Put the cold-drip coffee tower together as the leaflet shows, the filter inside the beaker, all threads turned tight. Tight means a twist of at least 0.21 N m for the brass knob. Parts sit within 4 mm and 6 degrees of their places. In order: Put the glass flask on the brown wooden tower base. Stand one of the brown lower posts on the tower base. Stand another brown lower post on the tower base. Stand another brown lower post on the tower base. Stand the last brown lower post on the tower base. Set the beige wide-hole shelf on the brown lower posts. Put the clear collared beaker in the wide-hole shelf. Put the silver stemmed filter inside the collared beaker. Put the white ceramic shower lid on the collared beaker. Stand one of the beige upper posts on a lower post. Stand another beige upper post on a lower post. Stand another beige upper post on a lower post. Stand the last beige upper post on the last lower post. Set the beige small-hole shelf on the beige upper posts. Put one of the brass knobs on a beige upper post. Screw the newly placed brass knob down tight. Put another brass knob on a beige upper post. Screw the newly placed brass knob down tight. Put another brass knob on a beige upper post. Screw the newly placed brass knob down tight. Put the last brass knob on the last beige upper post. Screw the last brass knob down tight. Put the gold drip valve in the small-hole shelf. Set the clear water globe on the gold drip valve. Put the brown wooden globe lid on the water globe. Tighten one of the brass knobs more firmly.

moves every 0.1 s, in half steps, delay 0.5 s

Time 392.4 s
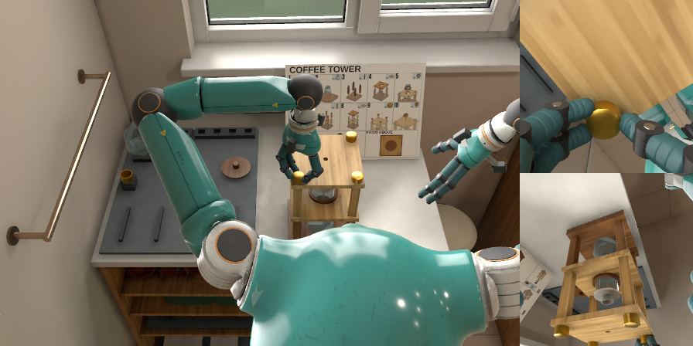C547 R588711444449584519465500406126t500425646i512574647m488574647e674688390 L514717450497600498571501429019t500518645i512483646m488482647e442664445

L497500501499620502500e499520506
L497500501500620500500
L497500501500610500500t500491497i500507498m500509498
L499502502500570500500t500497499i500503499m500503499
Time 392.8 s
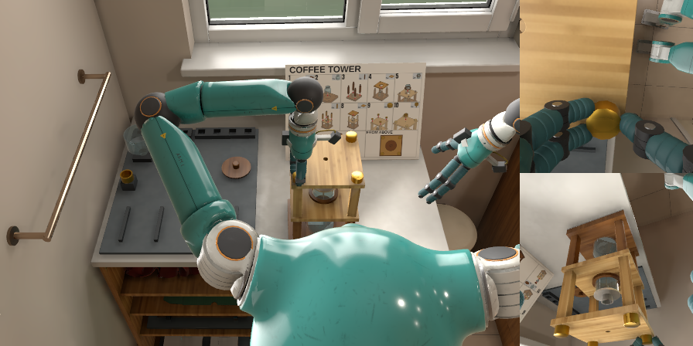C547 R588711444449584519465500406126t500425646i512574647m488574647e674688390 L514717450497600501489501401019t500518645i512483646m488482647e442668447

Lt500501500i500499500m500499500
L500500500t500502500i500498500m500498500
Lt500503500i500497500m500497500
Lt500504500i500496500m500496500
